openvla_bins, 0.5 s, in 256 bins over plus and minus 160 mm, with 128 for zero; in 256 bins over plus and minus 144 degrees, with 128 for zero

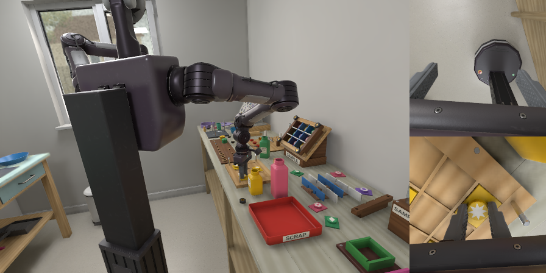R 200 196 1053, 10 95 29, -59 29 -75, 28. L -302 -172 1152, 10 95 29, 92 3 -39, 110. Base. Camera 552, -10 -95 -30

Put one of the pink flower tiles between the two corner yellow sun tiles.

127 123 127 128 128 128 97 128 128 128 128 128 128 255 128 128 128
